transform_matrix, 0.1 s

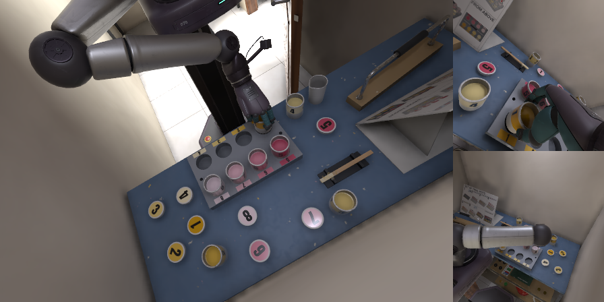R 371 47 96, 1 0 -100, 100 3 1, 48, tips 15 12 125, 24 75 126, 6 76 125, -10 42 56, -22 42 51. Base. Camera 733 -88 697, -47 -2 -88, 43 87 -25
matrix: -0.034 0.999 0.006 0.371 0.999 0.034 -0.002 0.047 -0.002 0.006 -1.000 0.096; gripper: 0.048; thumb: 0.015 0.012 0.125; index: 0.024 0.075 0.126; middle: 0.006 0.076 0.125; ring: -0.010 0.042 0.056; little: -0.022 0.042 0.051
base: 0.000 0.000 0.000

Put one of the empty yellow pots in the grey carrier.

matrix: -0.034 0.999 0.007 0.371 0.999 0.034 -0.002 0.047 -0.002 0.007 -1.000 0.090; gripper: 0.033; thumb: 0.017 0.042 0.119; index: 0.022 0.058 0.122; middle: 0.006 0.062 0.121; ring: -0.010 0.042 0.057
